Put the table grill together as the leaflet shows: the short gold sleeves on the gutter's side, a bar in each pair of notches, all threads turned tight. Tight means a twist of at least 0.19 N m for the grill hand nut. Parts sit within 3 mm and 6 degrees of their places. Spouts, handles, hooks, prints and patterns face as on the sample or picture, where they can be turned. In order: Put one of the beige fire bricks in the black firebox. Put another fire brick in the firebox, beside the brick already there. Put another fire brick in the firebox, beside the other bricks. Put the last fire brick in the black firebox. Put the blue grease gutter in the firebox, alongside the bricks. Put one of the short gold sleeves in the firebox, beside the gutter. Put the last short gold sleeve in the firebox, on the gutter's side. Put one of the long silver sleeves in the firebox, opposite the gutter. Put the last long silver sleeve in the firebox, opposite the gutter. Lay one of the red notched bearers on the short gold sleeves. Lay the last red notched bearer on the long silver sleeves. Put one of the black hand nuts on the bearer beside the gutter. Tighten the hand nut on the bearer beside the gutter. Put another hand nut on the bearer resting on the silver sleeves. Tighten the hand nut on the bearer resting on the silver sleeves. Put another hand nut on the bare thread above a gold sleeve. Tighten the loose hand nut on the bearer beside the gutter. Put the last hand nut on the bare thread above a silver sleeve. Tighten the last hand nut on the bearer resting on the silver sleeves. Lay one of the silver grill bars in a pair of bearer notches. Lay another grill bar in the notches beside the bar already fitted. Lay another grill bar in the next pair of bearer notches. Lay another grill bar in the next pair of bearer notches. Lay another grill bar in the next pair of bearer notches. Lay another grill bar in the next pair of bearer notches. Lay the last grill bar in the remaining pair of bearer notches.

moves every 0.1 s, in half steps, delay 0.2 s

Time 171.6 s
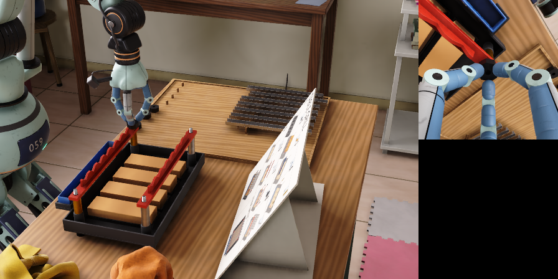C529 R451670583501600500513500599015t500485645i514507646m486509646e394550615

R498504499500612500500t500508497i488494494m512493494
R498504499500612500500t500509496i487493493m513492493
R500504500500614500500i486493492m514492492
R500504500500614500500
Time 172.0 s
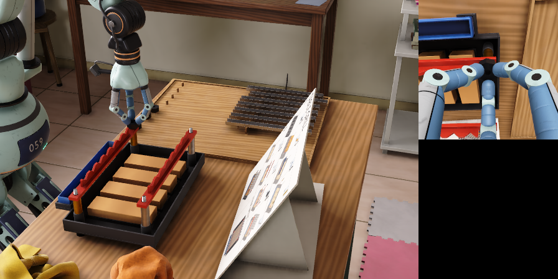C529 R451670583501600500582500557015t500485645i514507646m486509646e394550615

R500504500501616498500i487493493m513492493
R500504500501614498500t500507497i488494494m512493494
R500504500500612500500i489494494m511493494
R500504500502612501500
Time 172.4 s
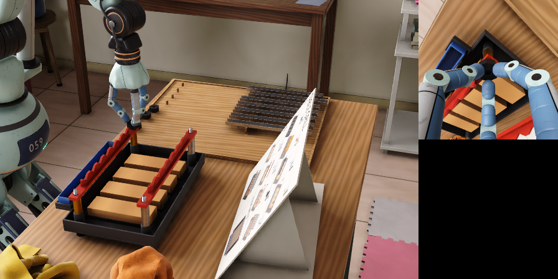C529 R451670583500600499597499477015t500486645i514507646m486509646e394550615

R500504500501614498500t500506497i490494495m510494495
R500504500501614498500i490495495
R500504500500614500500
R500504500500614500500m509494495
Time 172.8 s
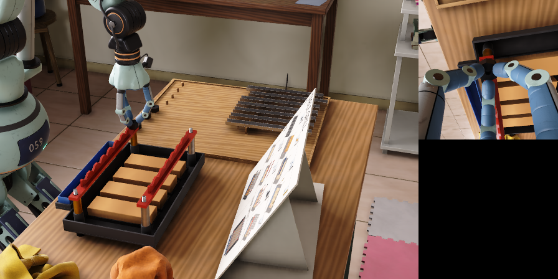C529 R451670583500600500548500412015t500485646i514507646m486509646e394550615

R500504500500612500500
R500504500500614500500
R500504500500614500500
R502504501500614500500
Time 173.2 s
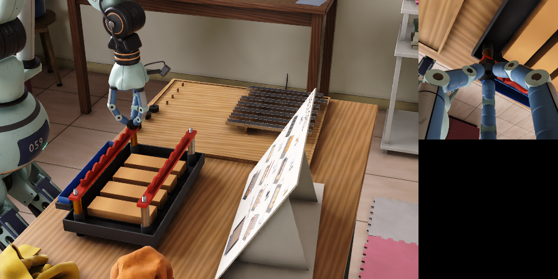C529 R451670583500600500477500403015t500485646i514507646m486509646e394550615

R502504501500614500500
R500504500500612500500
R500504500500614500500
R500504500500606500500
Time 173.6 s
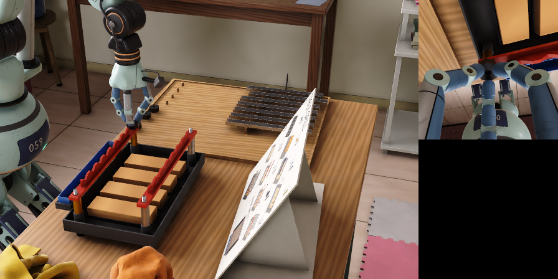C529 R451670583500600500408500461015t500485645i514507646m486509646e394550615

R500504500500568500500
Rm509492495
R502504501
hold
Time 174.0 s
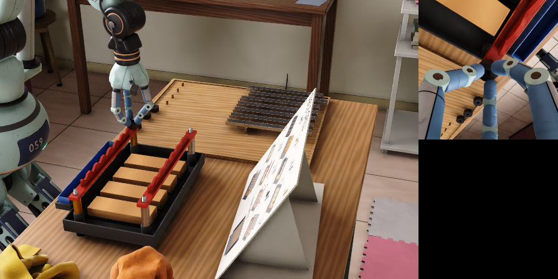C529 R451670583500600500404500529015t500485645i516504646m487511646e394550615

Ri488497495
R502500501t500502499i492499497m505494497
R502496501500494500500t500495500i500504499m497498499
R502494501500460500500t500490501i506507500m491501500
R502496501501424498500i506508501m491502501
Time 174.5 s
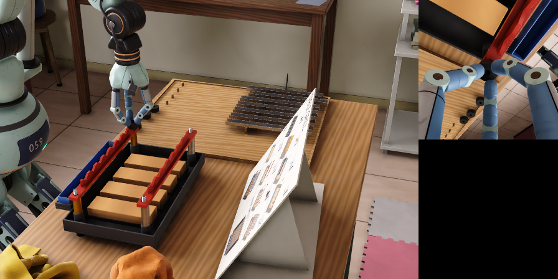C529 R451670583500600500405500530016t500485645i516504646m488511646e394550615

R500500500501406498500i505506501
R498500499500402500500
R498500499498400499500
R500500500500402500500
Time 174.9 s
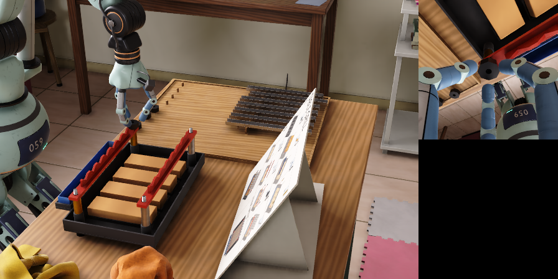C529 R451669583500600500403500474032t500476646i521512646m479512646e394550615

R500500500500400500500
R501500498500402500500
R500500500500400500500
R500500500500402500500
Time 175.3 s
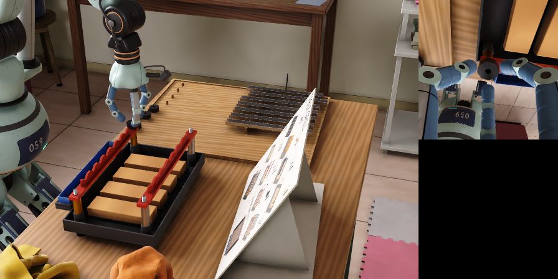C529 R451669583500600500446500416033t500476646i522513646m478512646e394550615

R500500500500400500500
R500502500500408500500
R500512500500442500500
R500522500
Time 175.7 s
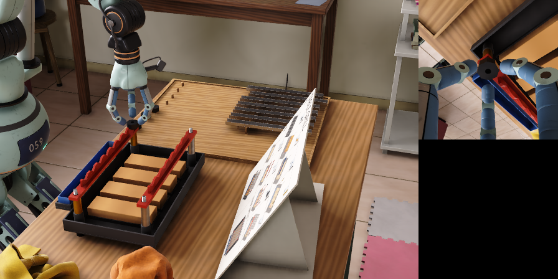C529 R451669583500600500517500401033t500476646i522513646m478512646e394550615

R502518501
R502506501500500500500
R500500500
hold
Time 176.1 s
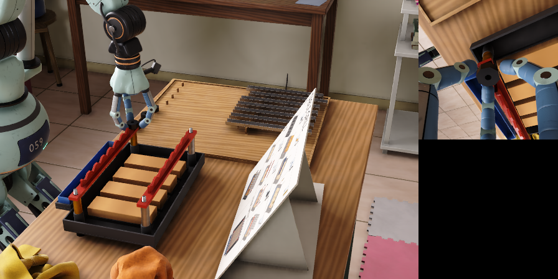C529 R451673583500600500533500406033t500476646i522513646m478512646e396551614

Rt500506500i495497500m505497500
Rt500512500i490494500m510494500
Rt500512500i490494500m510494500
Rt500505497i494496496m507496496
Rt500517489i479487485m522487484
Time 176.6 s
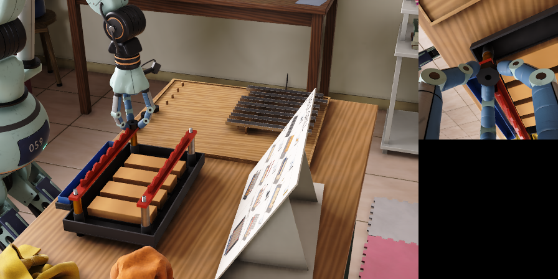C529 R451673583500600500533500406026t500480647i518511647m481511647e396551614

Rt500528481i467480472m534480471
R500500500500504500500t500530480i465479470m536479469
R500498500500520500500m535479470
R500498500500538500500
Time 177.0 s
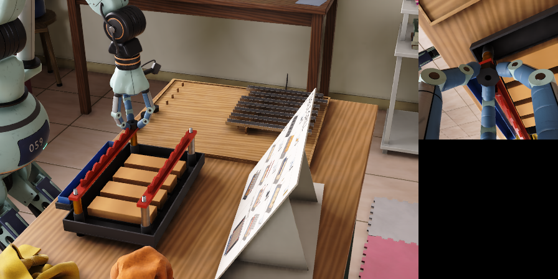C529 R451673583500600500533500406022t500481646i516510646m484510646e396551614

R500498500500546500500t500527484i468481475m531479475
R500498500500548500500t500529481i465480471m532476471
R503498500500548500500i464481471
R503498500500548500500m531475472
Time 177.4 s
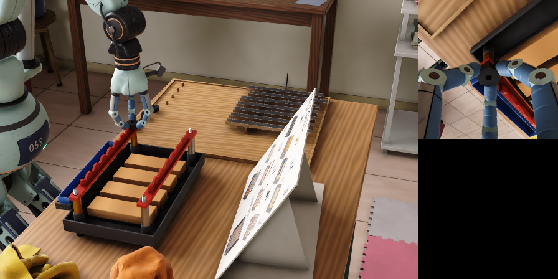C529 R451673583500600500511500401022t500482646i517509646m485512645e396551614

R503498500498548499500
R503498500498548499500
R503498500500548500500i463482471m530474472
R503498500500548500500
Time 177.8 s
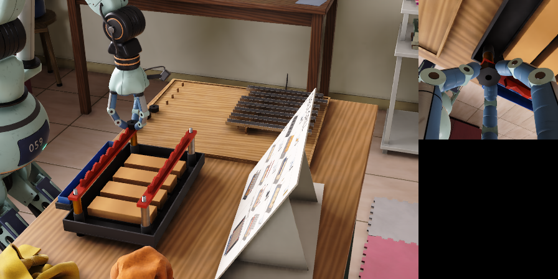C529 R451673583501600500471500404022t500482646i518508646m486513645e396551614

R501498498500548500500i462484471m529472472
R501498498500550500500
R503498500500550500500i461486471m527470472
R504496498500546500500
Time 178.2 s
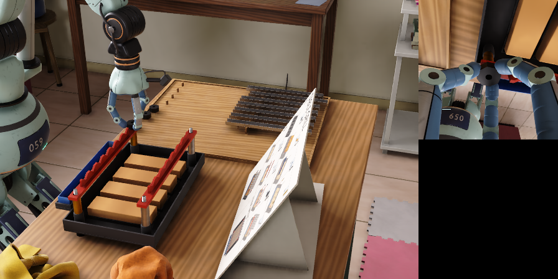C529 R451673583500600500440500420022t500481646i519506646m488513645e396551614

R503496497500530500500i460487470m525468472
hold
Rt501530481i460489471m525467472
hold
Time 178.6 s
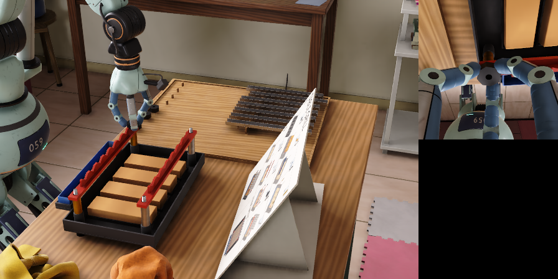C529 R451673583500600500422500438022t500481646i519506646m488514645e396551614

Rt501530481i459490471m525466471
hold
R503498497500504500500t501530481i459491471m525465471
R503498497500514500500
R503498497498524499500
R501498496498528499500t501529482i458490470m530480475
R498496499500528500500t501529482i460486470m532484475
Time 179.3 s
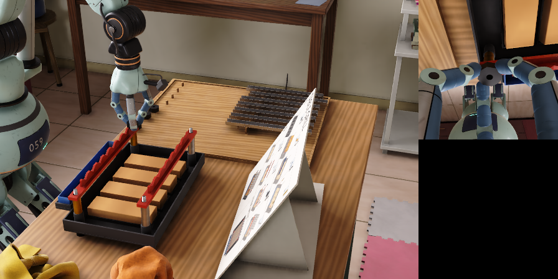C529 R451673583500600500418500442022t500482645i518508646m481500644e396551614

Rt500524485i469475472m527502485
R495498509502506501500t500517489i479477478m527501485
Rt500516489i487484485
Rt500518488i491486489m529498483
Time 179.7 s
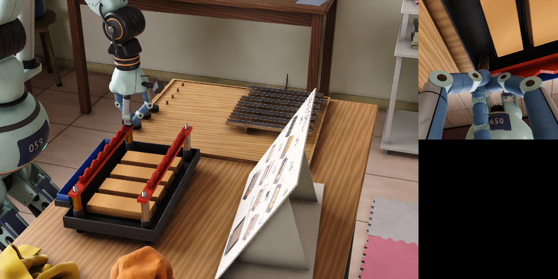C529 R451672582501600500411501455001t500495640i495505636m491491637e396551614

R497502503499500502500t500491506i520503513m495518509
Rt500493506i518502513m498516509
Rm500515508
R500500500500500500500t500500501i512501507m500514505
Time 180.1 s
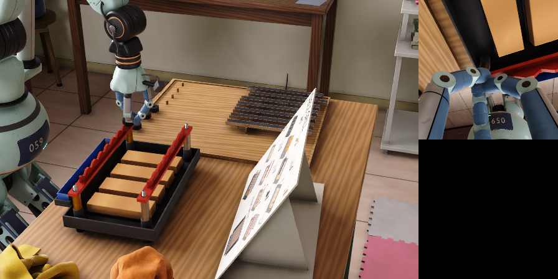C529 R452672582501600499410500456002t500493643i495504637m489491639e396551614

R498502499t500512494i497492498m514506496
Rt500522485i479484481m527498482
R496504502t500526480i472481471m532493474
Rt500524480i476482473m531494475
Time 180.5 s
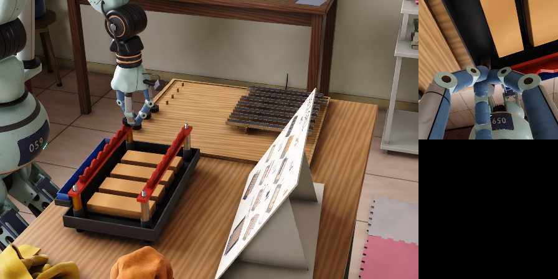C529 R452671582501600499410501457000t500493645i501504642m490494641e396551614

R499500502t500484503i520508507m490514506
R497494503t500477504i526511507m484518506
R497488503m484518506
R495488503i515505503m485516505
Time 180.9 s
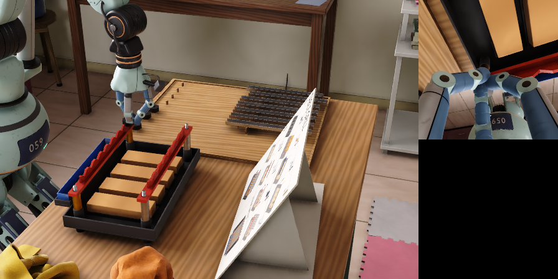C529 R452671582501600499410501457003t500490644i500507641m489496641e396551614

R495490506t500498500i506500501m490512504
R491494511m497506502
R489498514m502500500
R485500516502500501500m503497500
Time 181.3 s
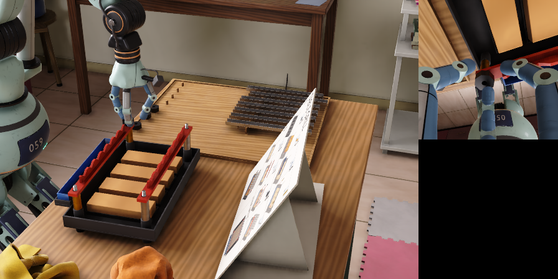C529 R451669583501600499410500457037t500473647i521514647m475514647e394550616

R485500516m503497499
R490500512t500501500
R494500508
R497500503i500499500m501499500
